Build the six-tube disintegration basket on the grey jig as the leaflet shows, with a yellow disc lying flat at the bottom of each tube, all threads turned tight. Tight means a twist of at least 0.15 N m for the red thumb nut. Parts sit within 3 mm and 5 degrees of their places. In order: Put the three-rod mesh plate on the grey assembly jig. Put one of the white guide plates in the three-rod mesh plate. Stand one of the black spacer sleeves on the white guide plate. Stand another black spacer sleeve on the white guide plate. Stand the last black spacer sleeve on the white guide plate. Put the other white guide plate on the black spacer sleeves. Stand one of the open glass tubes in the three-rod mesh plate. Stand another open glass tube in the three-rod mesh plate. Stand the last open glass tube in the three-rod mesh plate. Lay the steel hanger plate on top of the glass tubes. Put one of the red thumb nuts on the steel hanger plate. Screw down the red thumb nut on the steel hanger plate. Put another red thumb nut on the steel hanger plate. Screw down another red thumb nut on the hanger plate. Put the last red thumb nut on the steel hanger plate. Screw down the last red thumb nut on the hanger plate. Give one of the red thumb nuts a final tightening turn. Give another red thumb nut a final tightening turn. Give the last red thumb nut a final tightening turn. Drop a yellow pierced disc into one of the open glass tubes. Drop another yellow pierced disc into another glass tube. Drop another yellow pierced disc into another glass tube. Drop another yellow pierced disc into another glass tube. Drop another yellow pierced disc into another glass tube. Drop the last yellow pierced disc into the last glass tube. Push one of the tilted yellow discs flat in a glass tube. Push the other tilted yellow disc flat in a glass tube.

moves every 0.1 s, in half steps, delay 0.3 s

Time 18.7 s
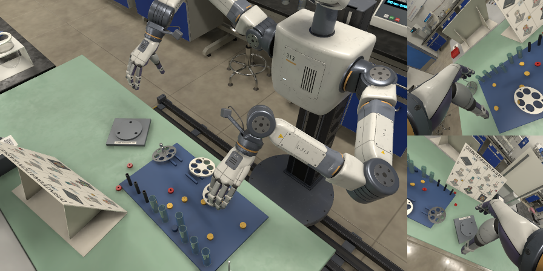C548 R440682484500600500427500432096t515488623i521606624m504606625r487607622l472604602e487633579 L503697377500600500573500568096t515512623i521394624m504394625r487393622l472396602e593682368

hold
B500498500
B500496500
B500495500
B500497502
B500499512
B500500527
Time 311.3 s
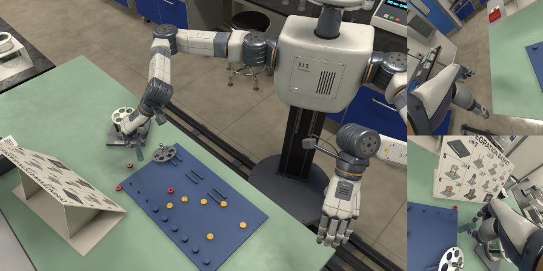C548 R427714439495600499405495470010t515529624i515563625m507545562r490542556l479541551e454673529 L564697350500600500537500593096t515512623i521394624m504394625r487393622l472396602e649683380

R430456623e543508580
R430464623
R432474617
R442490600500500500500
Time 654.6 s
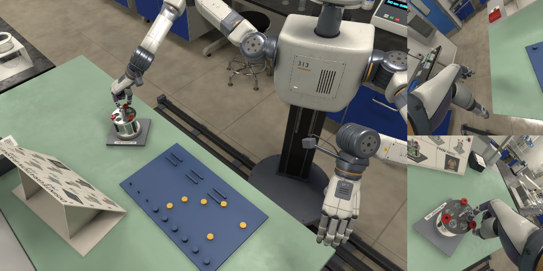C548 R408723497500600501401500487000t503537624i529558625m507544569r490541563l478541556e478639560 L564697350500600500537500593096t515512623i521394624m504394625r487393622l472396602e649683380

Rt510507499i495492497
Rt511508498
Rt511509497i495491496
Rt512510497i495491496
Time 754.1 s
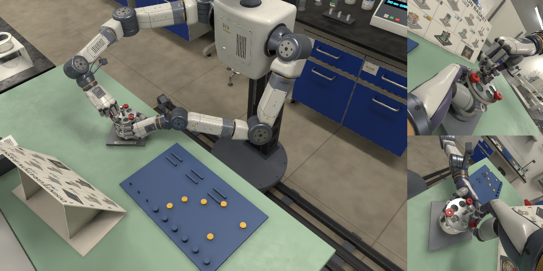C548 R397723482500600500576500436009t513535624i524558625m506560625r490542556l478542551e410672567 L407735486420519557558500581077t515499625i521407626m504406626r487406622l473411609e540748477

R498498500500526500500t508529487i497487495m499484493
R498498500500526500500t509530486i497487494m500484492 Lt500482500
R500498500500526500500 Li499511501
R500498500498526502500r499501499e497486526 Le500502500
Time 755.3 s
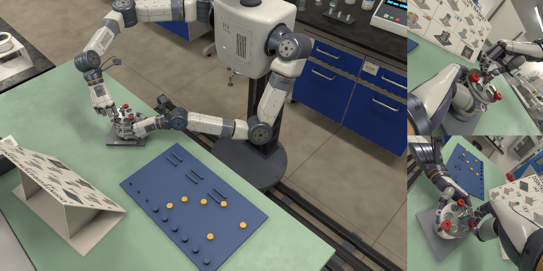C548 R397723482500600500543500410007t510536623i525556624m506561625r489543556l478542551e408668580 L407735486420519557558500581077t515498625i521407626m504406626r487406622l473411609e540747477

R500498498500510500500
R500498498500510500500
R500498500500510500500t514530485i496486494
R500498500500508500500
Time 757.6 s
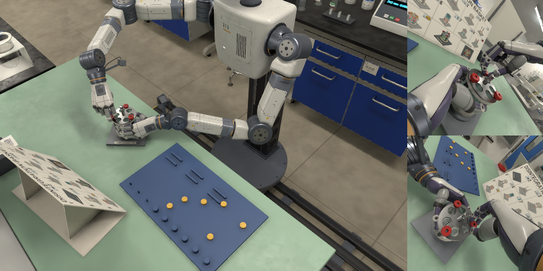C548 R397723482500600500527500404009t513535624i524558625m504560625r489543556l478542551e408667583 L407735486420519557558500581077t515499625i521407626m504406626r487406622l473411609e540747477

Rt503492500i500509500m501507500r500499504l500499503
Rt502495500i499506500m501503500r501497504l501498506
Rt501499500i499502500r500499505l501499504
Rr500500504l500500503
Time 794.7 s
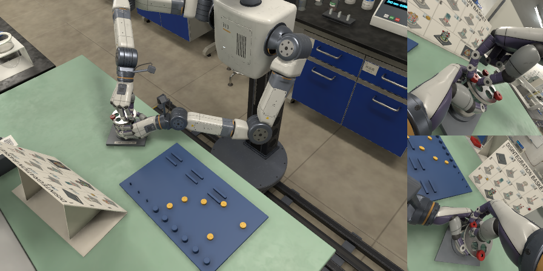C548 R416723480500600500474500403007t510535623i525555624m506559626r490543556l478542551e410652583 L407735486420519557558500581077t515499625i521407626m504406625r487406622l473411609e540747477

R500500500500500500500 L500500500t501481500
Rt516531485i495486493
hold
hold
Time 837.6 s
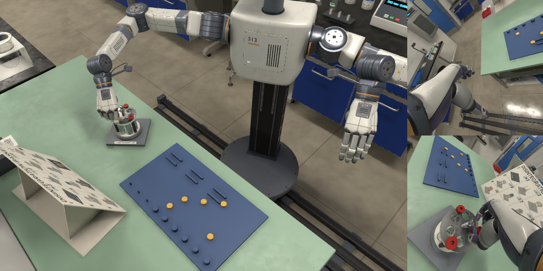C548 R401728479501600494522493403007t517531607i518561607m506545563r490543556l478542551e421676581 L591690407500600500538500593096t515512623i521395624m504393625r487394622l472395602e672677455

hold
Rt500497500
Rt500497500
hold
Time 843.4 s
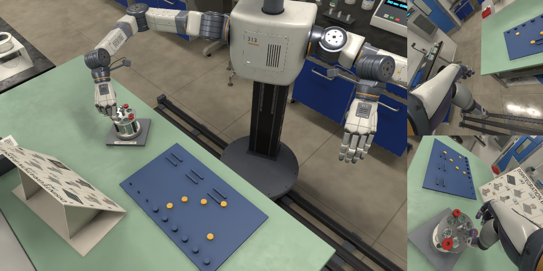C548 R401720479501600493522493403017t517524607i517569608m506543570r490541562l478540556e421676582 L591690407500600500538500593096t515512623i521395624m504393625r487394622l472395602e672677455

R583508415498508504500m500500501
R597520404498508506500r500499501l500500501
R600526402498508506500r500499501
R600530400498508506500r500499501e478450403
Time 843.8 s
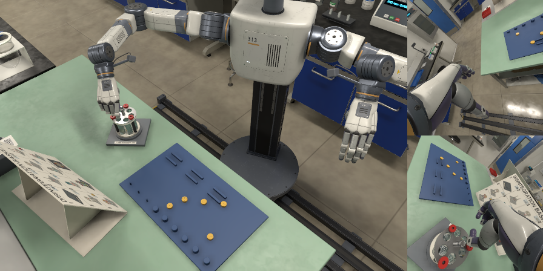C548 R409713471499600493519494402017t517524607i517569608m506544574r490541565l478540558e420673579 L591690407500600500538500593096t515512623i521395624m504393625r487394622l472395602e672677455

R598532400498508504500e484446389
R598534400498510506500e491448374
R598536402498510506500l501499501e503460360
R600538402498510506500
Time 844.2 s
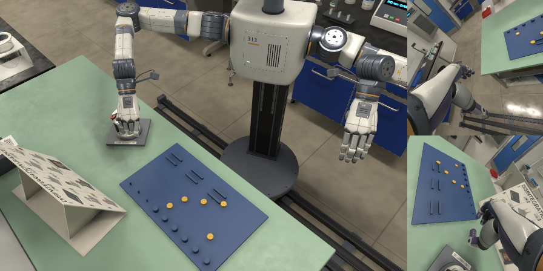C548 R431719450495600493513494401017t517524607i517569608m506543574r490540566l478540559e414662557 L591690407500600500538500593096t515512623i521395624m504393625r487394622l472395602e672677455

R598538402498510506500
R598540402498510506500
R596542400498510506500e547504354
R596544402500508506500
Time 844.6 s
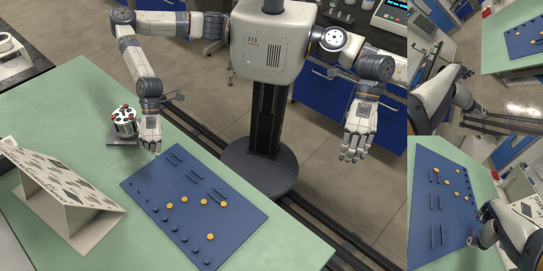C548 R448725433490599493508494401017t517524607i517569608m506543574r490540566l479539560e415657537 L591690407500600500538500593096t515512623i521395624m504393625r487394622l472395602e672677454

R596546402500508506500
R593550409498510506500
R585552415498510506500e580536391
R566550434498508504500e571534415
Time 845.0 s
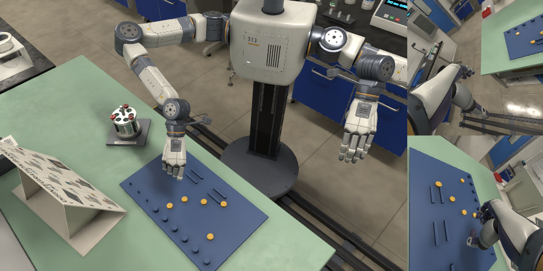C548 R467734414486599494503494400017t517524607i517569608m506543574r490540566l479539560e424657508 L591690407500600500538500593096t515512623i521395624m504393625r487394622l472395602e672677454

R540544456e550528446
R517536479
hold
hold
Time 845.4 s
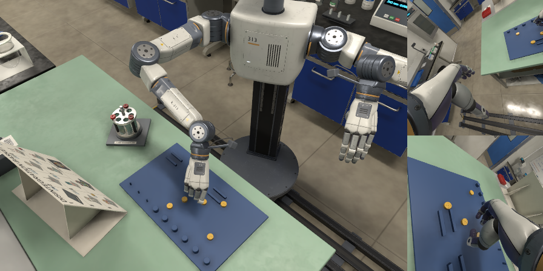C548 R483745398483598494497494400017t517524607i517569608m506543574r490540566l479539560e441666484 L591690407500600500538500593096t515512623i521395624m504393625r487394622l472395602e672677455

hold
hold
hold
hold
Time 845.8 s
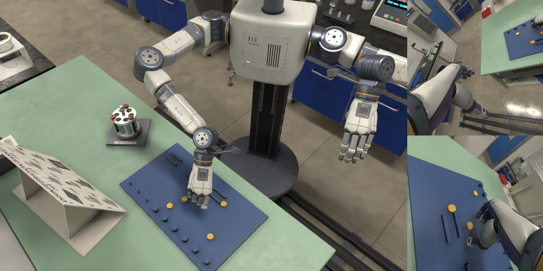C548 R483747398483598494497493400017t517524607i517569608m506543574r490540566l479539560e442667483 L591690407500600500538500593096t515512623i521395624m504393625r487394622l472395602e672677455

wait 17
R500512500502502502500
R498524500
R498530500
R498526500
hold
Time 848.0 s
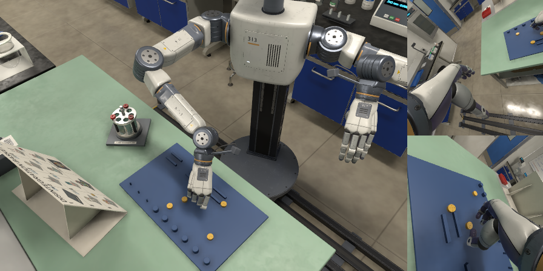C548 R483747398482598494496494400017t517524607i517569608m506543574r490540566l479539560e442668483 L591690407500600500538500593096t515512623i521395624m504393625r487394622l472395602e672677455

hold
R502500500
hold
hold
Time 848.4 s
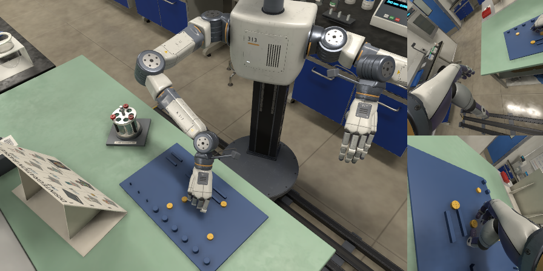C548 R483752398482598495496494400017t517524607i517569608m506543574r490540566l479539560e443671482 L591690407500600500538500593096t515512623i521395624m504393625r487394622l472395602e672677455

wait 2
Rt501509500i501495500
Rt501510500
Rt501505500i501495500
Ri500495500
Rt499495499i500499499
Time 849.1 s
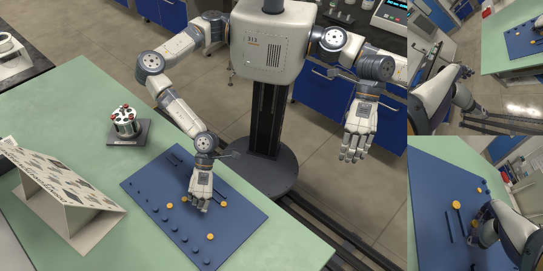C548 R483752398482598495496494400011t517529607i517566608m506543574r490540566l479539560e443671482 L591690407500600500538500593096t515512623i521395624m504393625r487394622l472395602e672677455

Rt499499498i500497498m500500498r500500499l500501498
Rt500503497i501496497m500500497r500500497l500500497
Rt501507498i501493498m500500497l501500497
Rm500500497r500500497l501500497
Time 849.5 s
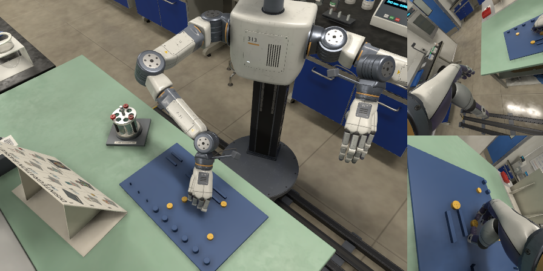C548 R483752398482598495496494400009t517529606i518563608m506543574r490540566l479539560e443671482 L591690407500600500538500593096t515512623i521395624m504393625r487394622l472395602e672677455

Ri501493498m500500497r500500497
Rt500507497i501492497m500500497r500500497l500500498
Rm500500497r500500497l500500498
Rm500500497r500500497l500501498
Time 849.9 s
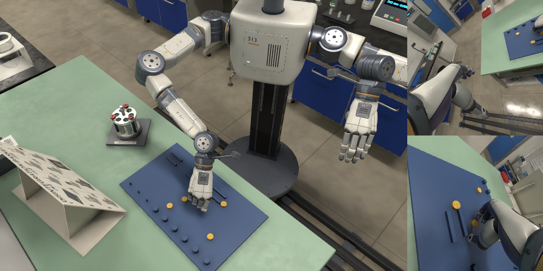C548 R483752398482598495496494400006t518531606i518561608m506543570r490540562l479539556e443671482 L591690407500600500538500593096t515512623i521395624m504393625r487394622l472395602e672677455

hold
Rm500500497r500501498l500501498
hold
hold
Rm500501499r499501499l500501499
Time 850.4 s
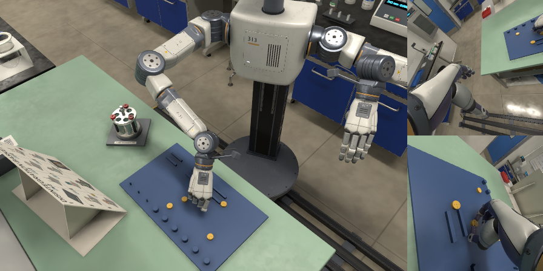C548 R483752398482598495496494400006t518531606i518561608m506543566r491540559l479540553e443671482 L591690407500600500538500593096t515512623i521395624m504393625r487394622l472395602e672677455

hold
hold
Rm500501499r500502499
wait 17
R498498500
R496482504
R488466512
R469452533500502500500e465462535
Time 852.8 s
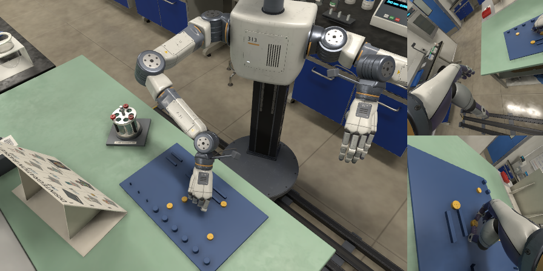C548 R483752398482598495496494400007t518531607i518561608m506545562r490543556l478542551e443671482 L591690407500600500538500593096t515512623i521395624m504393625r487394622l472395602e672677455

R446450556500504500500e448458556
R429450579500506500500e433458581
R419452589500506500500e429466595
R413456595502506500500e430470609
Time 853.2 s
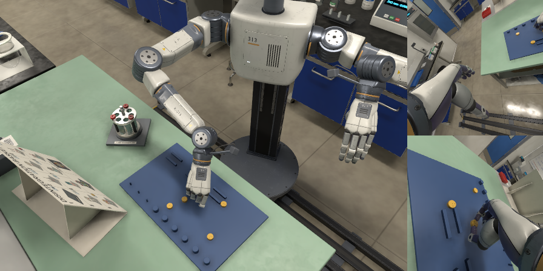C548 R481747400482598495496494400007t518531607i518561608m506545562r490543556l478542551e440667485 L591690407500600500538500593096t515512623i521395624m504393625r487394622l472395602e672677455

R413458595502506500500e436476616
R414462597502506500500e446482620
R414462597502506500500e451490632
R412462597500506500500e461496638
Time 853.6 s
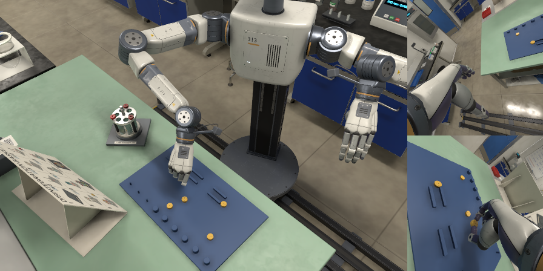C548 R463736419481598495491494401007t518531607i518561608m506545562r490543556l478542551e423659508 L591690407500600500538500593096t515512623i521395624m504393625r487394622l472395602e672677455

R412466597500506500500e471506641
R412468597502506500500e481516645
R412468597502506500500e493526644
R413470595502506500500e503546642
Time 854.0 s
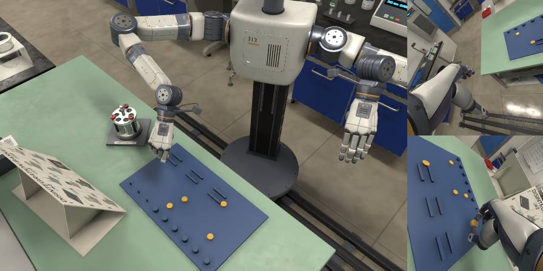C548 R449730435481598496488494401007t518531607i518561608m506545562r490543556l478542551e417658528 L591690407500600500538500593096t515512623i521395624m504393625r487394622l472395602e672677455

R413472595500506500500
R410478599502506500500
R412480597500506500500t500506497i502491495
R421488587
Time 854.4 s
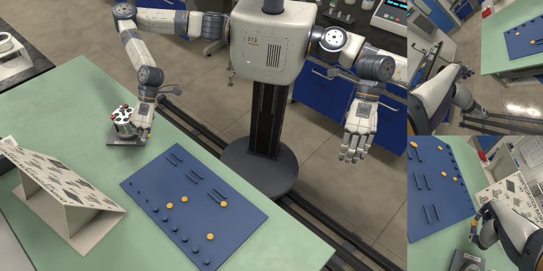C548 R431723454481598497484494401007t518531607i518561608m506545562r490543556l478542551e414663557 L591690407500600500538500593096t515512623i521395624m504393625r487394622l472395602e672677455

R435498572500504500500
R458516546
R477526523502502500500
R492522506
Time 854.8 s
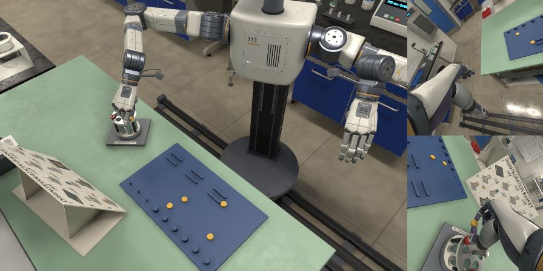C548 R415719473482598497480493402007t517531607i518561608m506545562r490543556l478542551e421675581 L591690407500600500538500593096t515512623i521395624m504393625r487394622l472395602e672677455

hold
hold
hold
hold
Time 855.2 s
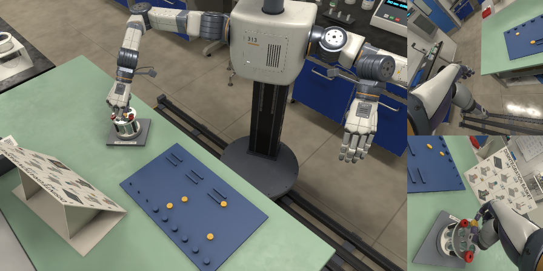C548 R409723479482598498479494402007t517531607i518561608m506545562r490543556l478542551e424677587 L591690407500600500538500593096t515512623i521395624m504393625r487394622l472395602e672677455

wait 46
R502502500498500502500
R502504500496500506500
R502506502496500506500
R502506500
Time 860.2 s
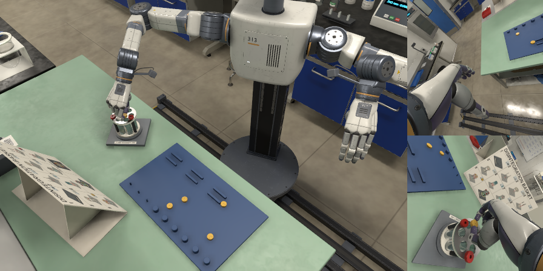C548 R409723479482598498479494402007t517531607i518561608m506545562r490543556l478542551e424677587 L591690407500600500538500593096t515512623i521395624m504393625r487394622l472395602e672677455

R500508500
R500508500
R500510500
R500508500
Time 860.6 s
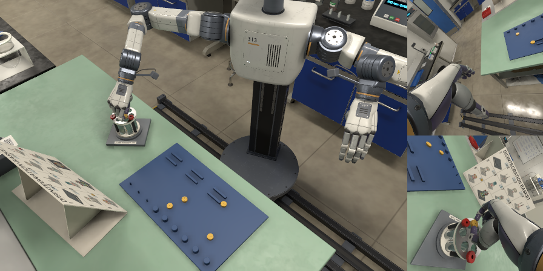C548 R409724479479598496479491403007t517531607i518561608m506545562r490543556l478542551e424678588 L591690407500600500538500593096t515512623i521395624m504393625r487394622l472395602e672677455

R500510500
R500510500
R500510500
R500508500
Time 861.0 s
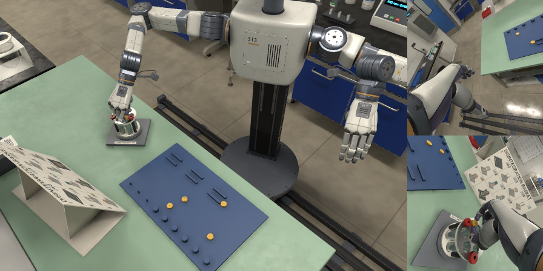C548 R409726479479598496479491403007t517531607i518561608m506545562r490543556l478542551e424678588 L591690407500600500538500593096t515512623i521395624m504393625r487394622l472395602e672677455

R500508500
R500508500
R500508500
R500500500
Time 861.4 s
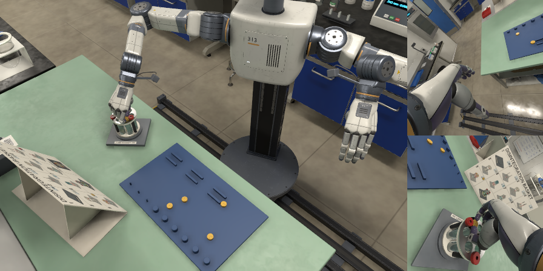C548 R409728479479598496479492402007t517531607i518561608m506545562r490543556l478542551e424678587 L591690407500600500538500593096t515512623i521395624m504393625r487394622l472395602e672677455

hold
hold
hold
hold
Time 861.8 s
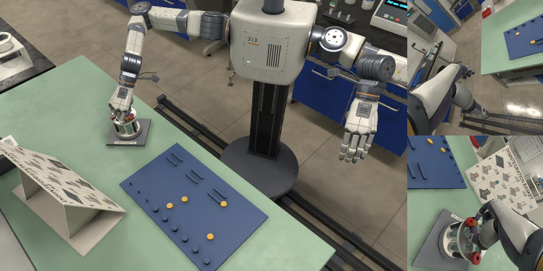C548 R409728479479598496479492403007t517531607i518561608m506545562r490543556l478542551e424677587 L591690407500600500538500593096t515512623i521395624m504393625r487394622l472395602e672677455

hold
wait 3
Rt500503499i500495498
Rt499500500i500499500
Rt500498500i500502500
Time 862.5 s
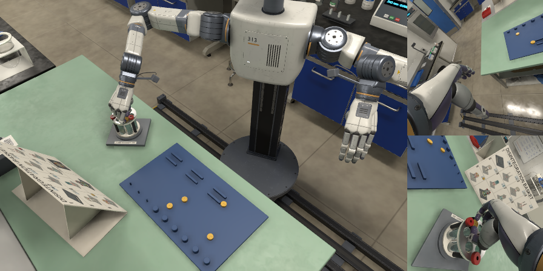C548 R409728479479598496479492403007t517531607i518561608m506545562r490543556l478542551e424677587 L591690407500600500538500593096t515512623i521395624m504393625r487394622l472395602e672677455

Rt500495501i500504500
Rt500495500i500504500
Ri500503500
hold
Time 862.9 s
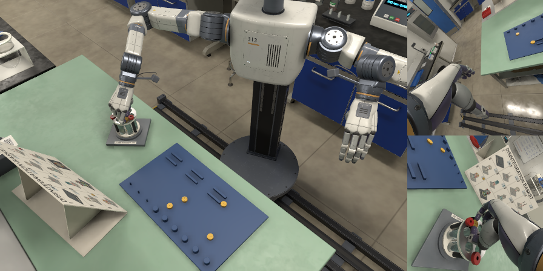C548 R409728479479598496479492403009t517530607i518563608m506545562r490543556l478542551e424677587 L591690407500600500538500593096t515512623i521395624m504393625r487394622l472395602e672677455

Rt500498500
hold
hold
hold
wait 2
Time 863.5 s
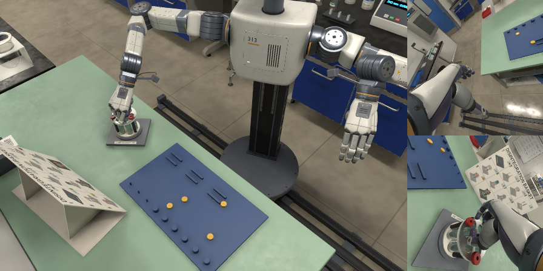C548 R409728479479598496479492403015t517526607i518566608m506545562r490543556l478542551e424677587 L591690407500600500538500593096t515512623i521395624m504393625r487394622l472395602e672677455

hold
Rt500500501
hold
hold
hold
Rt500501500
hold
hold
hold
hold
hold
Rt500499500
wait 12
R500476500t500498500i499503500m500499505r500498503l500500503
R502452500m500498507r500498506l500499503
R508442490t500499500m500499508r500498506l501498506
R517452475t500501500m500500506r500500502
R538472443500502498500m500500505r500500502l500500503
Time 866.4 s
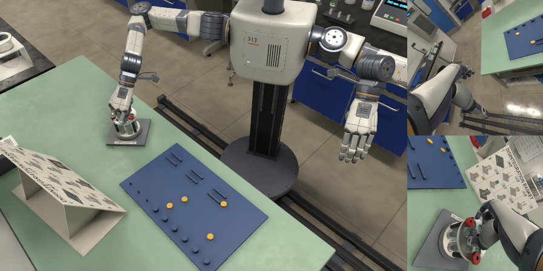C548 R409727479479598496479492403016t517525607i518567608m506545563r490542557l478541552e424677587 L591690407500600500538500593096t515512623i521395624m504393625r487394622l472395602e672677455

R557492416500502496500r500500502l500500502
R572508393500502494500
R578514385500502494500r500500502
R580516383498502494500r500500502l500500501e475444357
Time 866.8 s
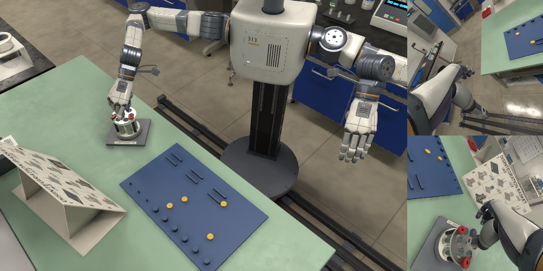C548 R412717475479598496479491403017t517525607i517569608m506544573r490541562l479540557e421675583 L591690407500600500538500593096t515512623i521395624m504393625r487394622l472395602e672677455

R580518385498502494500
R580520387498502496500
R582524385500502494500
R580524385498502494500
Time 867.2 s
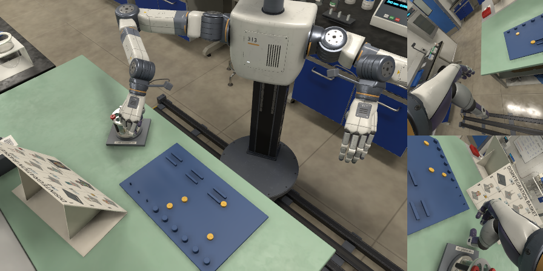C548 R427720453483598496477492403016t517525607i517569608m506543574r490541565l478539559e414665557 L591690407500600500538500593096t515512623i521395624m504393625r487394622l472395602e672677454

R580526385498502494500e537494357
R580526385498502494500e547500362
R580528385498502494500e555504370
R580528385498502494500
